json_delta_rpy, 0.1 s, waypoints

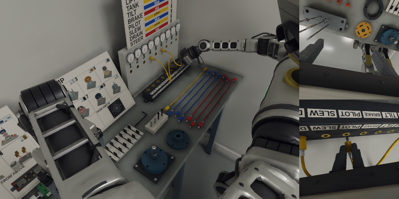R 605 -397 90, 72 30 -62, -37 93 1, 13. L 386 406 317, 0 0 -100, 0 -100 0, 110. Base. Camera 117 502 735, 45 -60 -67, -82 -57 -4

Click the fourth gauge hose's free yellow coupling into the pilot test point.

{"right": {"position": {"x": 1.3, "y": -1.1, "z": -9.9}, "rotation": {"roll": 0.8, "pitch": -0.9, "yaw": 0.0}, "grip": 0.00}, "left": {"position": {"x": -0.3, "y": 0.3, "z": 0.5}}, "base": {"forward": -0.1, "left": 0.0, "turn_left": 0.0}}
